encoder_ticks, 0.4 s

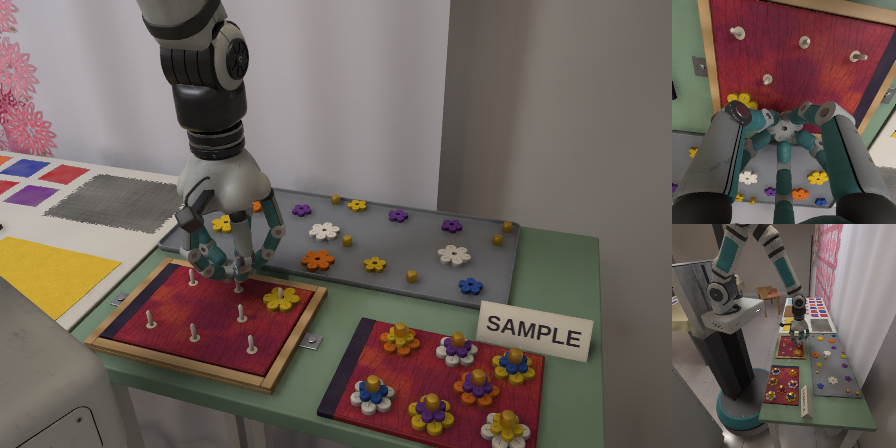R joints -19 27 128 0 25 -46, 439 134 60, 0 0 -100, 40 91 0, 30, tips 0 -22 145, 23 -8 146, 13 19 145, -14 19 146, -23 -8 145. Torso joints 696. Base. Camera 65 -366 491, 63 56 -53, 65 -76 -3
1827,2350,3506,2045,2335,1519,30,0,-22,145,23,-8,146,13,19,145,-14,19,146,-23,-8,145,696,0,0,2048

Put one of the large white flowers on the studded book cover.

1829,2362,3504,2046,2325,1516,27,0,-22,145,19,-6,144,13,17,145,-12,16,144,-21,-7,144,696,0,0,2048
